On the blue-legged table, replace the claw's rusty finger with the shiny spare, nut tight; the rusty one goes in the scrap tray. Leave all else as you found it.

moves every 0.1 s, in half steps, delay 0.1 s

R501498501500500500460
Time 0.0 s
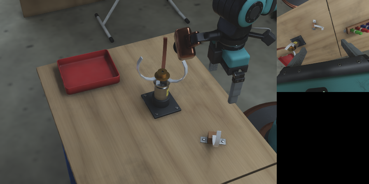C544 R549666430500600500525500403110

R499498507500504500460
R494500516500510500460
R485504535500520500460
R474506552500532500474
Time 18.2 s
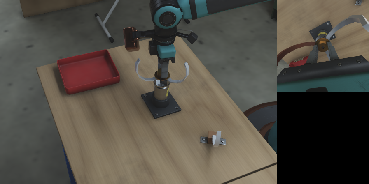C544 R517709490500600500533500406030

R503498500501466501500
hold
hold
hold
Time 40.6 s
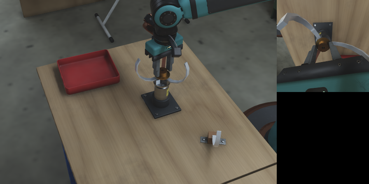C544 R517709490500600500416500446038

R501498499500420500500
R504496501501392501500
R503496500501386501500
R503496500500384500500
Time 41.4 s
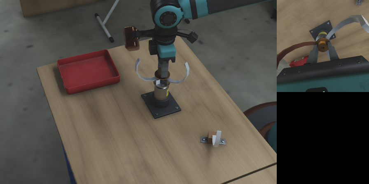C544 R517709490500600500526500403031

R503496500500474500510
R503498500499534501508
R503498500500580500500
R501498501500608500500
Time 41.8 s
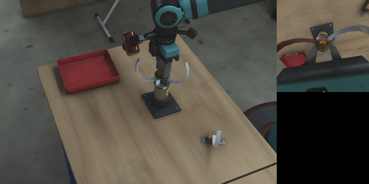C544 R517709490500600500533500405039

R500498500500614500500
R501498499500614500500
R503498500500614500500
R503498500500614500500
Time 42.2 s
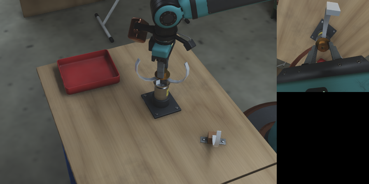C544 R517709490500600500452500412039

R503498500500608500500
R501498499500572500500
R500498500500526500461
R501496501500464500500
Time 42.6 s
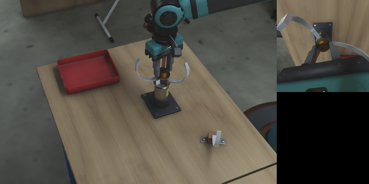C544 R517709490500600500416500446037

R503498500500418500500
R503496500500392500500
R503496500501386501500
R501496501501386501500
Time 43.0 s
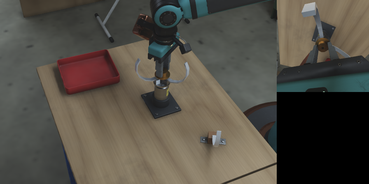C544 R517709490500600500453500412031

R503496500500386500500
R503498500500386500500
R503496500500394500500
R501494501499428501500
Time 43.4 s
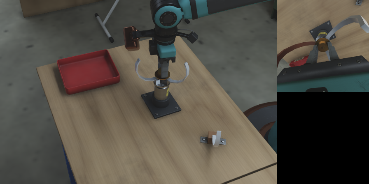C544 R517709490500600501526501403031

R503490500
hold
hold
hold
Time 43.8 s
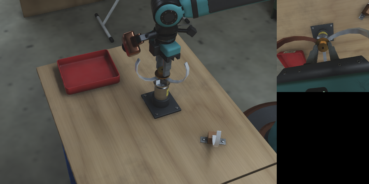C544 R517708490499600500547500412031

R501492501
R501486501
R503476500500502500500
R503466500500508500500
R513458504501524499500
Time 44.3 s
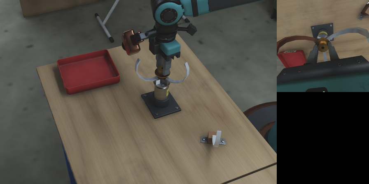C544 R517706490499600500546500411031

R523458510501542499500
R542464519500562500500
R559478527500578500500
R577506534500594500500
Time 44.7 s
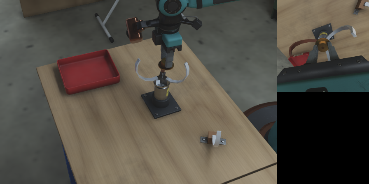C544 R521699492500600500523500403031

R587532538500604500500
R590556541500608500500
R586570540501606499500
R572586533501596499500
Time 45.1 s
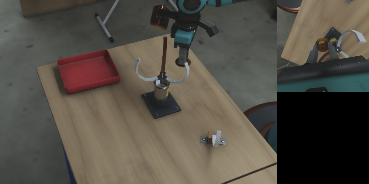C544 R536704499500600499459499409031

R559596527501582499500
R545602519501560499500
R532602515501542499500
R519594509500522500500
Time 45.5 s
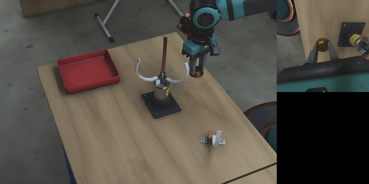C544 R548722504500600499417500444031

R510582504501510501500
R504560501
R503542500
R501524499500500500500
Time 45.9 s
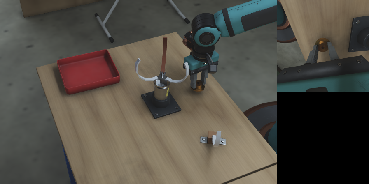C544 R550738505500600500412500453031

R501514499
hold
R500498500
hold
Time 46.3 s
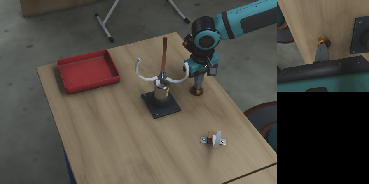C544 R550740505500600500412500453000

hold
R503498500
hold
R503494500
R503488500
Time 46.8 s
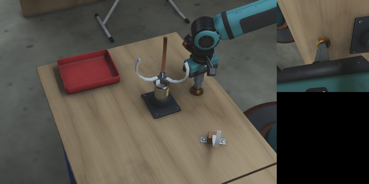C544 R550740505500600500412500453000

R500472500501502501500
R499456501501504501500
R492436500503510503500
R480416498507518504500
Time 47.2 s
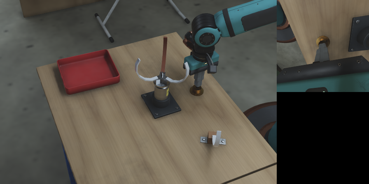C544 R550735505500600501411500455000

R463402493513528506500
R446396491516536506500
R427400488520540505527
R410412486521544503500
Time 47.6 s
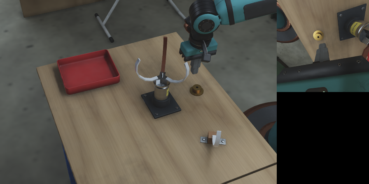C544 R542717504497599510404500472000

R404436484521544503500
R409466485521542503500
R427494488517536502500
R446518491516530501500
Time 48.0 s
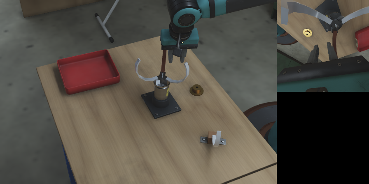C544 R527706502499597522400500497027

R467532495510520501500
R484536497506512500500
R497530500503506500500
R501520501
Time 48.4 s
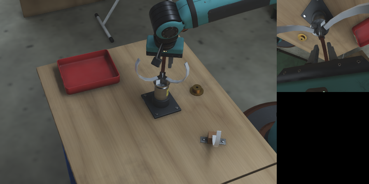C544 R519711500503595530401500512027

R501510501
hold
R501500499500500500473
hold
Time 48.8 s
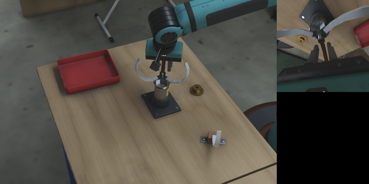C544 R519714501504595530401500513027

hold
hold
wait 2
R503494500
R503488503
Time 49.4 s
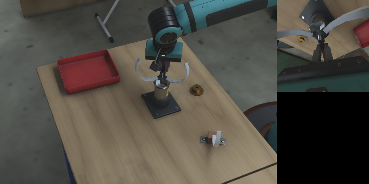C544 R518714500504595530401500513011

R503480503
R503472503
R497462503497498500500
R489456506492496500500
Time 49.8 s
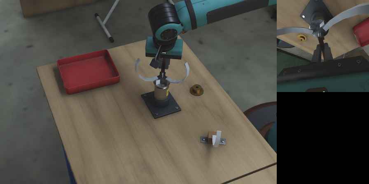C544 R518710501503595530401500513011

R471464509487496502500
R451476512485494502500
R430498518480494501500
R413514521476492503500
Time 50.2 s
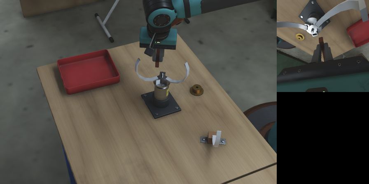C544 R512705503502598522400500510011

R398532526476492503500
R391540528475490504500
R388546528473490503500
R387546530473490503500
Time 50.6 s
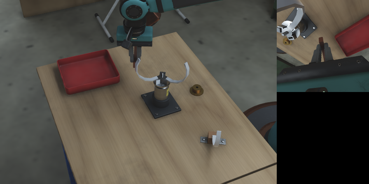C544 R492711507501600505400500504011

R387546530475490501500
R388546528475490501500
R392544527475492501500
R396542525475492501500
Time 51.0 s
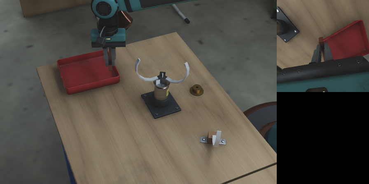C544 R471721513501599488400500497011

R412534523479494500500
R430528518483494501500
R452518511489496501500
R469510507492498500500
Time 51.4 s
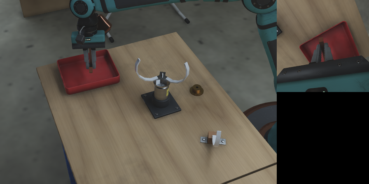C544 R454728518502597474400500492011

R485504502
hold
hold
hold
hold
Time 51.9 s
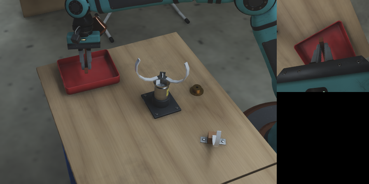C544 R451729518502596472400500492011

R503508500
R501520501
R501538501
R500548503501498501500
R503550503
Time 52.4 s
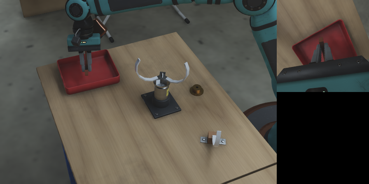C544 R451734519502596472400500492011

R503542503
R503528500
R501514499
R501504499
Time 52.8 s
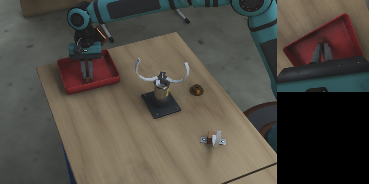C544 R451742519502596473400500491011

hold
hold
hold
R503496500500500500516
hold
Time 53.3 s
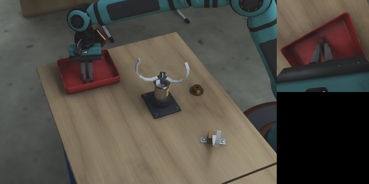C544 R451743519502596473400499491011

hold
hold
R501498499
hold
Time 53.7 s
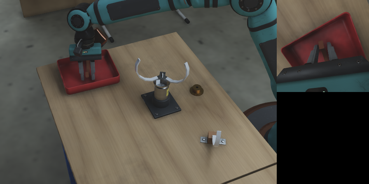C544 R451743519502596473400500491027

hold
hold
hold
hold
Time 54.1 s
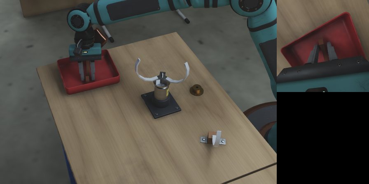C544 R451743519502596473400500491027

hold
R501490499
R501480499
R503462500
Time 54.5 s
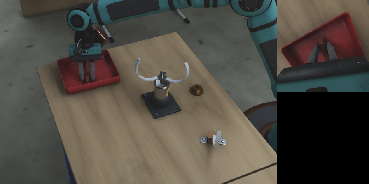C544 R451742519502596473400500491027

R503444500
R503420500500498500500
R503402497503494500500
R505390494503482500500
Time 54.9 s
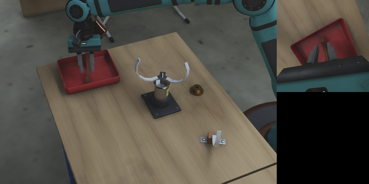C544 R451731519502596473400500491027

R512390487506472500500
R524402473509458502500
R537418456510446504500
R551442435512436505500
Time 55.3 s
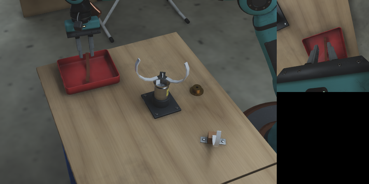C544 R454712516506597478404500470027

R562462419512430505500
R572480403512428508500
R578488396510428509500
R578492393509430511500
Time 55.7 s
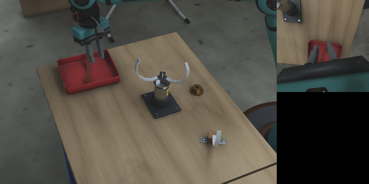C544 R465706500510599490427500431027

R577494391508430512500
R577494391506430514500
R578494393505428512500
R586492399502428513500
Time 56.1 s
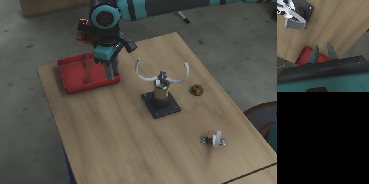C544 R480705480504600499466500406027

R590494409501430514500
R601492421498430514500
R609492434498430514500
R618492445496430513500
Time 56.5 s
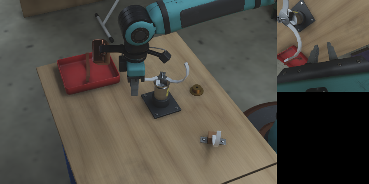C544 R499704462494600500519501402027

R625494451494430513500
R628494457492428512500
R630492458489428512500
R631492457489430509500
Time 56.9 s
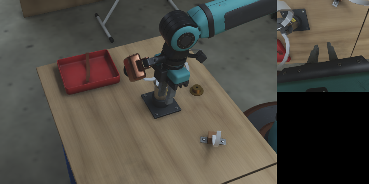C544 R523703453488599492562501421027

R629494455488430508500
R621504459486430506500
R610516462485430505500
R590536469486438504500
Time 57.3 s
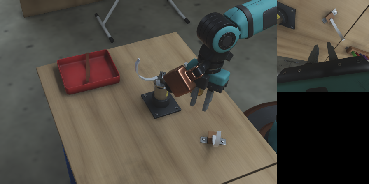C544 R543703445488598481588501452027

R570552477487448502500
R543564485492460500500
R525564493493472499500
R510554498496484499500
